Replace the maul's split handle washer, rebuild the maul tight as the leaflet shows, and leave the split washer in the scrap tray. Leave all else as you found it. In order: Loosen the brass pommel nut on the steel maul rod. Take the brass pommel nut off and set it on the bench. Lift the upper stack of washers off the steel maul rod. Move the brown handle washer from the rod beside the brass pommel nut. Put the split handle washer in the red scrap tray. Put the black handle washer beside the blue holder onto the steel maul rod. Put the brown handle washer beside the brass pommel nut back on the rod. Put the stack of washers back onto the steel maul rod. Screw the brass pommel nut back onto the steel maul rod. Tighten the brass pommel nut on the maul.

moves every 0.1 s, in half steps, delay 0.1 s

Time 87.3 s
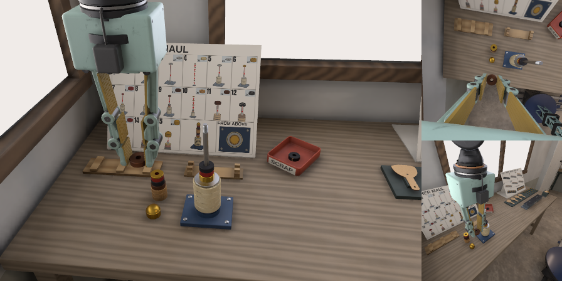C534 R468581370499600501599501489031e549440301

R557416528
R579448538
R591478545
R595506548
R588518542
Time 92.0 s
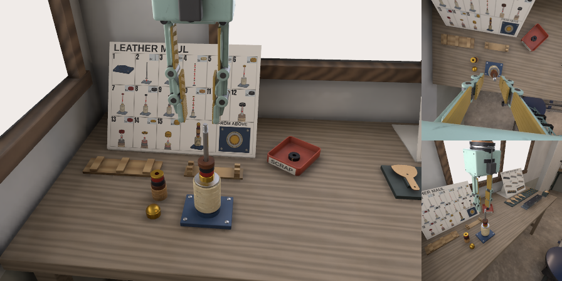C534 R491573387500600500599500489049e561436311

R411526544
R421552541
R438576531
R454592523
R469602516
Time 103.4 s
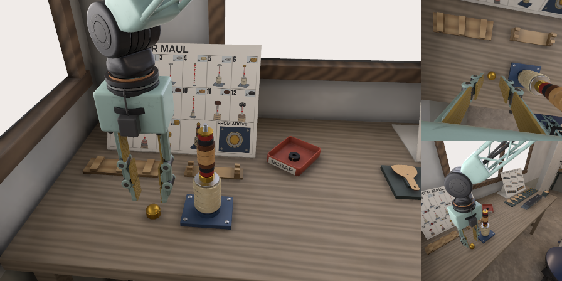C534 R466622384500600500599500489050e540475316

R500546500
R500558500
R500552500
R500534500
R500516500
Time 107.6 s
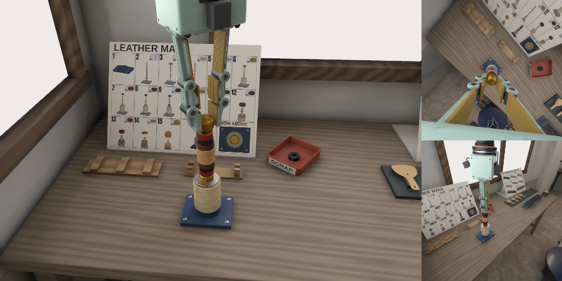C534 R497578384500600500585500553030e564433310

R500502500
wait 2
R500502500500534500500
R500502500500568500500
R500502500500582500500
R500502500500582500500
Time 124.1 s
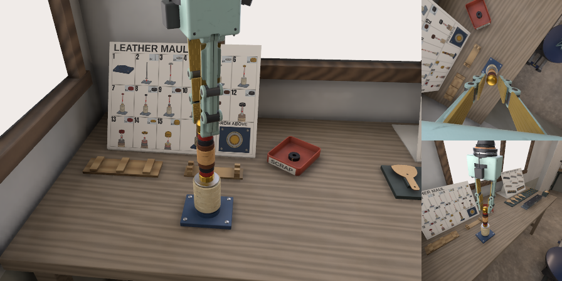C534 R497579384500600500539500408040e564432310

R500500500500416500500
R500498500500416500500
R499500502500416500500
R500502500500418500500
R500500500500416500500
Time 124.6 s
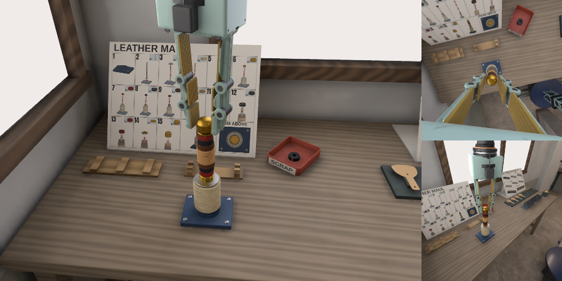C534 R497579384500600500592500460040e564433310

R500500500500420500500
R500500500500448500500
R500500500500480500500
hold
R500500500
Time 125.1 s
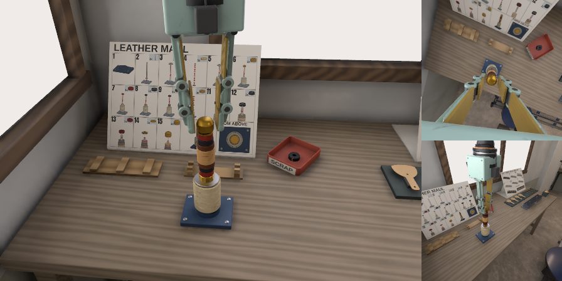C534 R497579384500600500599500514040e564433310

R500500500500502500460
hold
R500500500
hold
R500500500500504500500
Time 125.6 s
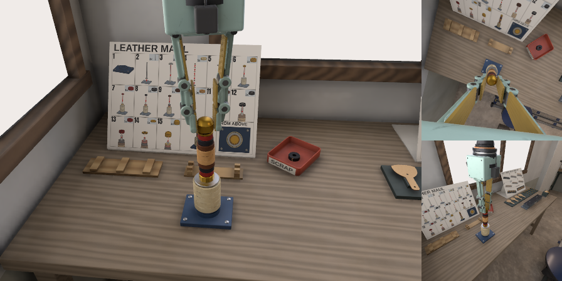C534 R497579384500600500599500513031e564433310

R500500500500530500500
R500500500500562500500
R500500500500580500500
R500500500500584500500
R500500500500584500500
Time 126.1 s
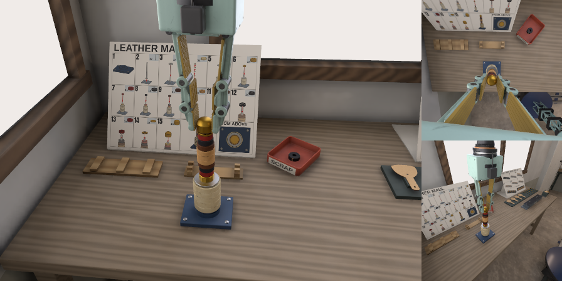C534 R497579384500600500592500461031e564433310

R500500500500584500500
R500500500500582500500
R500500500500582500500
R500500500500584500500
R500500500500584500500
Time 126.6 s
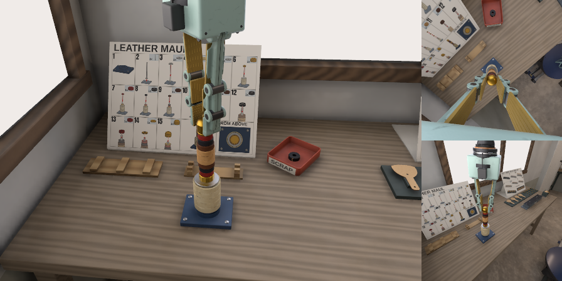C534 R497579384500600500540500409031e564432310

R500500500500584500500
R500500500500584500500
R500500500500584500500
R500500500500584500500
R500500500500582500500
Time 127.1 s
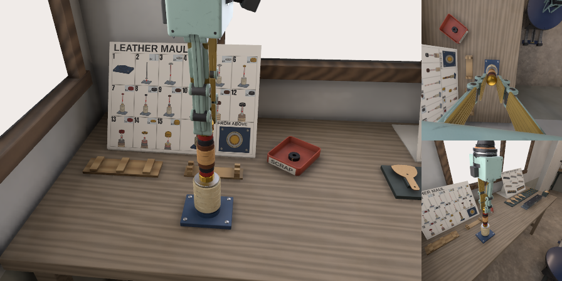C534 R497579384500600500466500406031e564432310

R500500500500584500500
R500500500500584500500
R500500500500582500500
R500500500500582500500
R500500500500584500500
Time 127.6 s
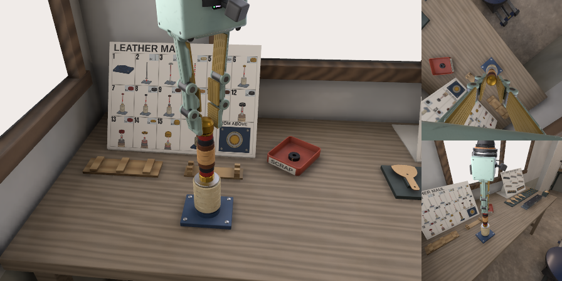C534 R497579384500600500410500456031e564432310

R500500500500584500500
R500500500500584500500
R500500500500584500500
R500500500500584500500
R500500500500584500500
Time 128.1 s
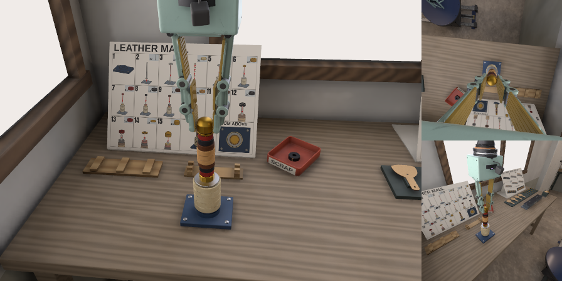C534 R497579384500600500405500530031e564433310

R500500500500584500500
R500500500500584500500
R500500500500582500500
R500500500500584500500
R500500500500584500500
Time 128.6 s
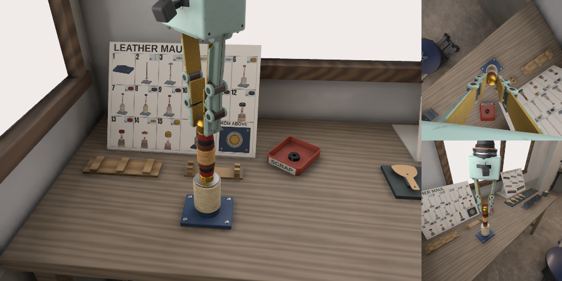C534 R497579384500600500445500584031e564433310

R500500500500584500500
R500500500500582500500
R500500500500584500500
R500500500500584500500
R500500500500584500500
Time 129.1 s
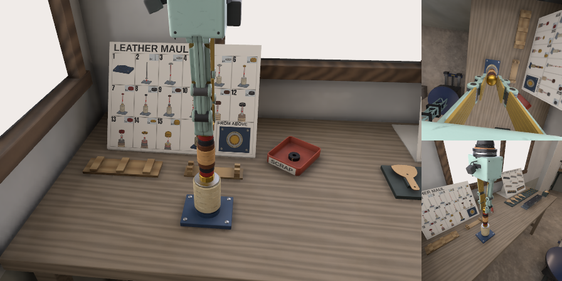C534 R497579384500600500526500597031e564433310

R500500500500580500510
R500500500500554500509
hold
hold
R500500500500494500500
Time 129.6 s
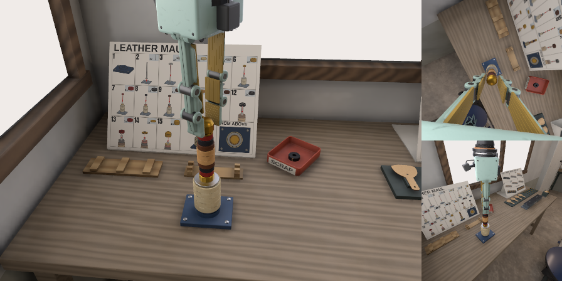C534 R497579384500600500561500579040e564433310

R500500500500468500500
R500500500500438500500
R500500500500420500500
R500500500500416500500
R500500500500416500500
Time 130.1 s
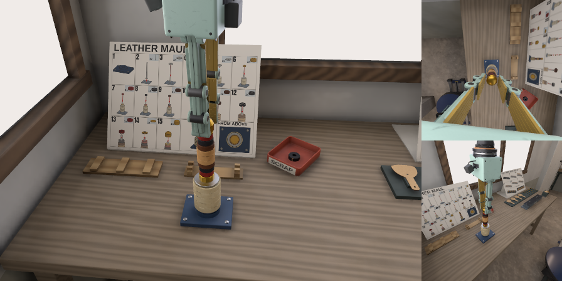C534 R497579384500600500513500599040e564433310

R500500500500416500500
R500500500500416500500
R500500500500416500500
R500500500500416500500
R500500500500418500500
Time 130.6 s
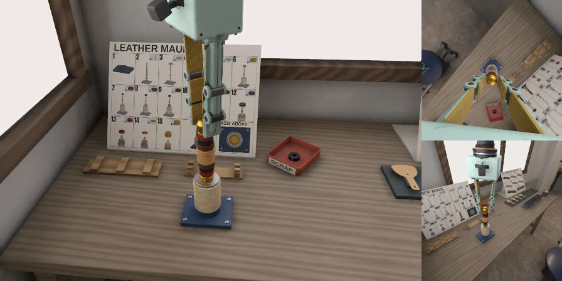C534 R497579384500600500440500580040e564433310

R500500500500418500500
R500500500500416500500
R500500500500416500500
R500500500500416500500
R500500500500418500500
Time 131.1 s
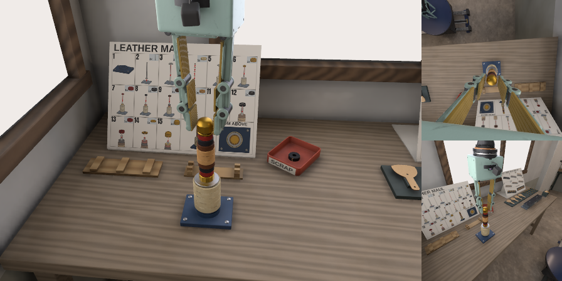C534 R497579384500600500401500516040e564433310

R500500500500418500500
R500500500500416500500
R500500500500416500500
R500500500500418500500
R500500500500416500500
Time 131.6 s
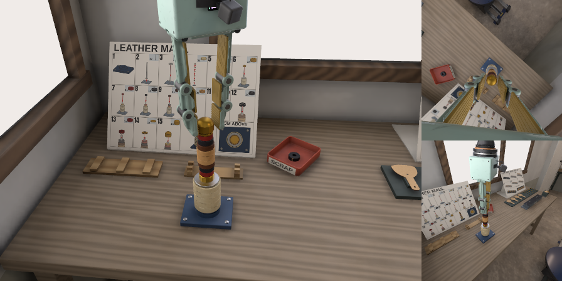C534 R497579384500600500417500444040e564433310

R500500500500416500500
R500500500500416500500
R500500500500418500500
R500500500500416500500
R500500500500416500500
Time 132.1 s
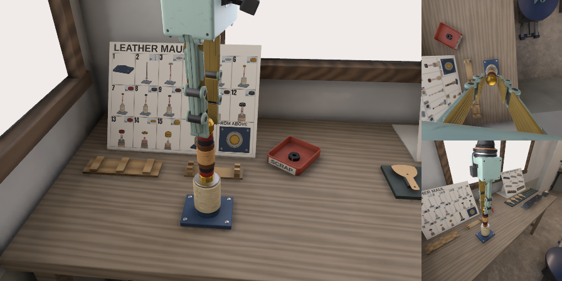C534 R497579384500600500479500402040e564433310

R500500500500416500500
R500500500500418500500
R499500502502418501500
R499500502502416501500
R500498500500416500500
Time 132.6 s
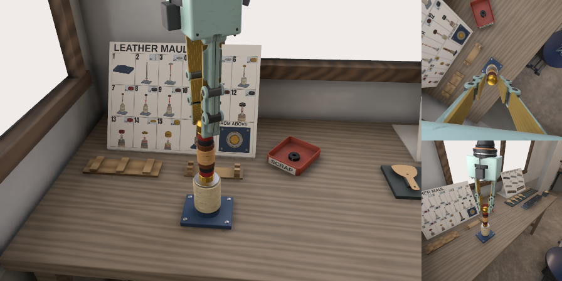C534 R497579384500600500552500415040e564433310

R500500500500418500500
R500500500500418500500
R500500500500416500500
R500500500500416500500
R500500500500416500500
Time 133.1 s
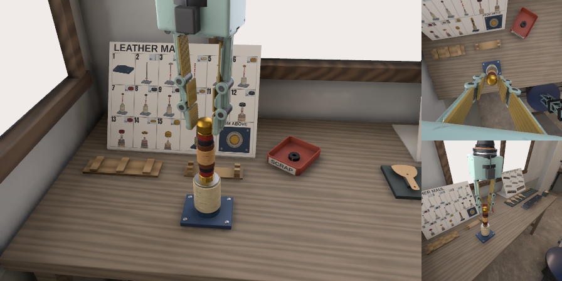C534 R497579384500600500597500475040e564433310

R500500500500420500500
R500500500500448500500
R500500500500480500500
hold
R500500500
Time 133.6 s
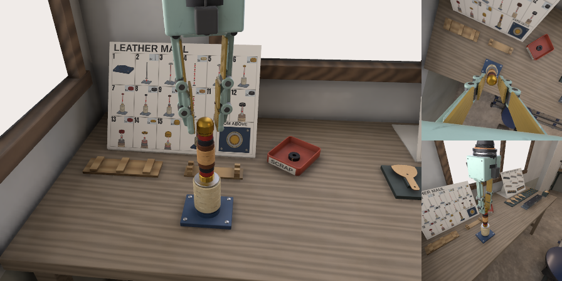C534 R497579384500600500599500513040e564433310

R500500500500500500460
hold
hold
hold
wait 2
R500500500500504500500
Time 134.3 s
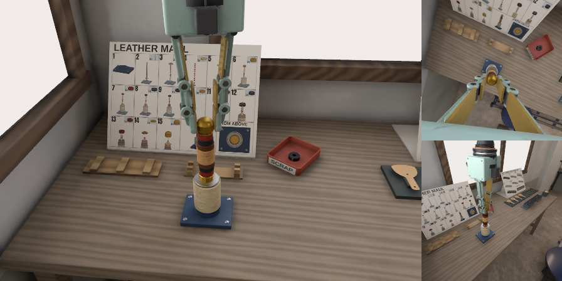C534 R497579384500600500599500514031e564433310

R500500500500532500500
R500500500500564500500
R500500500500580500500
R500500500500582500500
R500500500500584500500
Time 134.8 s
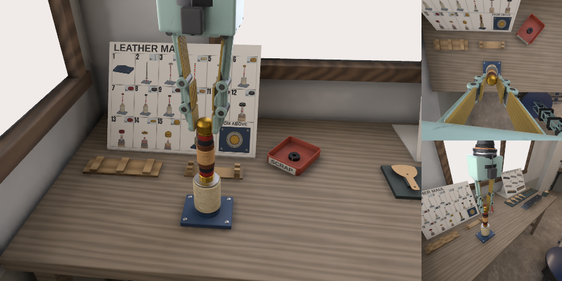C534 R497579384500600500595500469031e564433310

R500500500500584500500
R500500500500584500500
R500500500500584500500
R500500500500582500500
R500500500500582500500
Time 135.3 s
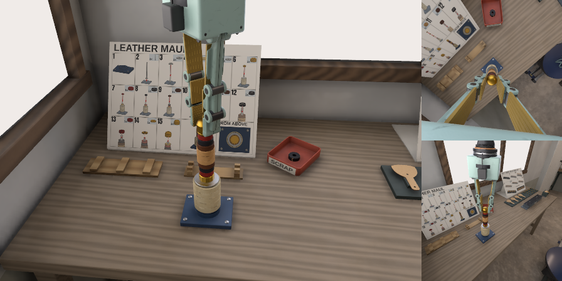C534 R497579384500600500547500412031e564433310

R500500500500584500500
R500500500500584500500
R500500500500584500500
R500500500500584500500
R500500500500584500500
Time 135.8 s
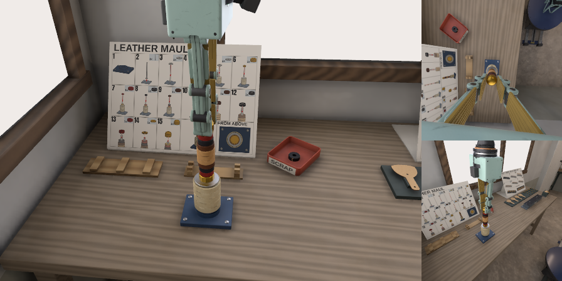C534 R497579384500600500466500406031e564433310

R500500500500584500500
R500500500500582500500
R500500500500582500500
R500500500500584500500
R500500500500584500500
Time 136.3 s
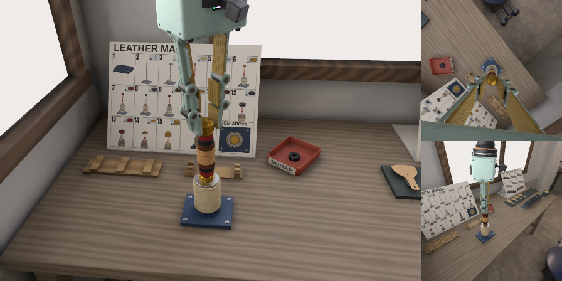C534 R497580384500600500410500456031e564433310

R500500500500584500500
R500500500500584500500
R500500500500584500500
R500500500500582500500
R500500500500584500500
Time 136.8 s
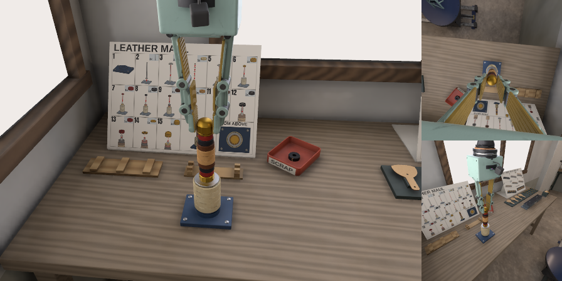C534 R497580384500600500403500523031e564433310

R500500500500584500500
R500500500500584500500
R500500500500584500500
R500500500500582500500
R500500500500582500500
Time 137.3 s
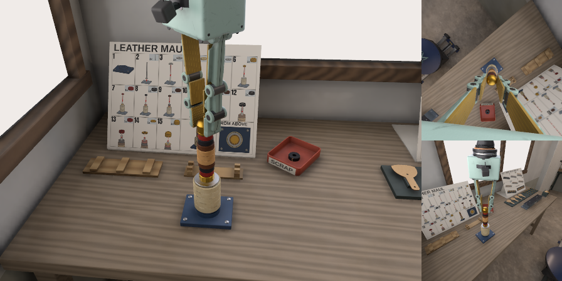C534 R497580384500600500452500588031e564433310

R500500500500584500500
R500500500500584500500
R500500500500584500500
R500500500500584500500
R500500500500584500500
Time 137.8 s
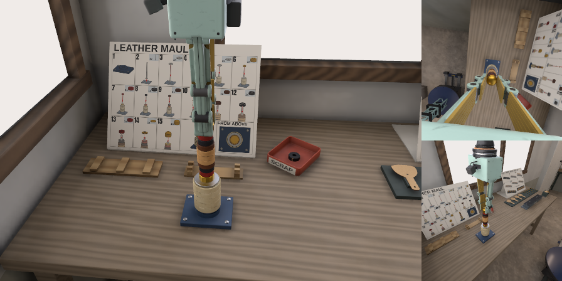C534 R497580384500600500519500598031e564433310

R500500500500580500510
R500500500500552500508
R500500500500522500500
hold
R500500500500494500500
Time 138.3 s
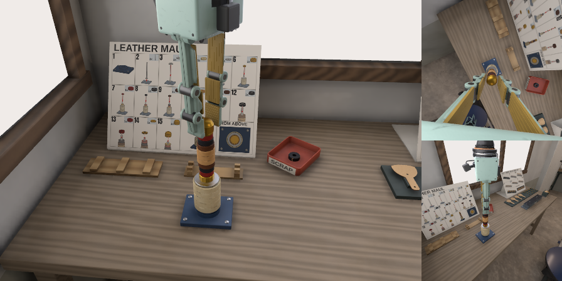C534 R497580384500600500561500579039e564433310

R500500500500468500500
R500500500500438500500
R500500500500420500500
R500500500500416500500
R500500500500416500500
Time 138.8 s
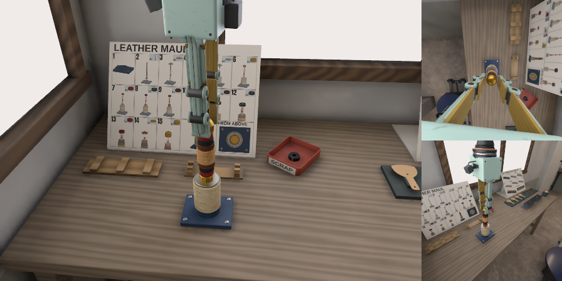C534 R497580384500600500513500599039e564433310

R500500500500416500500
R500500500500418500500
R500500500500418500500
R500500500500418500500
R500500500500418500500
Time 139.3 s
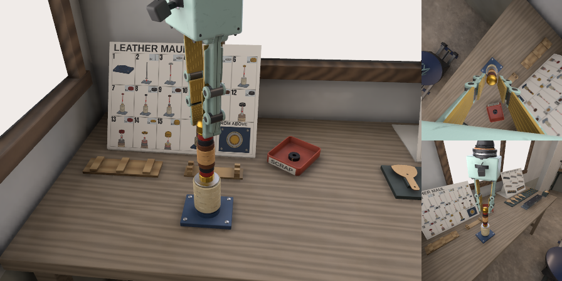C534 R497580384500600500441500581039e564433310

R500500500500418500500
R500500500500418500500
R500500500500418500500
R500500500500418500500
R500500500500418500500
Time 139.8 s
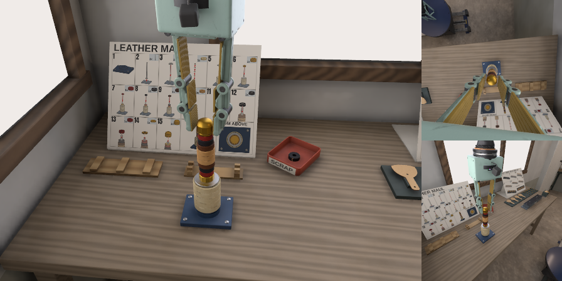C534 R497580384500600500402500519039e564433310

R500500500500416500500
R500500500500416500500
R500500500500418500500
R500500500500418500500
R500500500500418500500
